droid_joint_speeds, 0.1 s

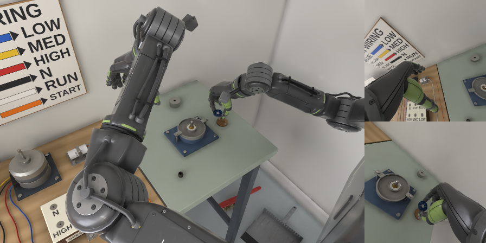R joints 24 38 -26 116 20 -89 45, 493 -255 63, 3 -1 -100, 98 -20 3, 14, tips 15 26 124, 15 66 125, 6 43 68, -10 40 61, -21 40 55. L joints 83 9 -63 82 44 -97 59, 578 -7 260, 0 0 -100, -100 0 0, 96, tips 15 12 123, 21 -106 124, 4 -106 125, -13 -107 122, -28 -104 102. Torso joints 431. Base. Camera 152 336 693, 45 -54 -71, -76 -65 0

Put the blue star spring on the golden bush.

[0.44, -0.43, -0.31, -0.17, -0.15, -0.31, -0.05, 0.99, 0.000, 0.000, 0.000, 0.000, 0.000, 0.000, 0.000, 0.000, 0.000, 0.000, 0.000, 0.000, -0.005, -0.002, -0.014, 0.00, 0.00, 0.00, 0.00, 0.00, -0.01, 0.01, 0.00, 0.000, 0.000, 0.000, 0.000, 0.000, 0.000, 0.000, 0.000, 0.000, 0.000, 0.000, 0.000, 0.000, 0.000, 0.000, 0.000, 0.000, 0.000, 0.00]
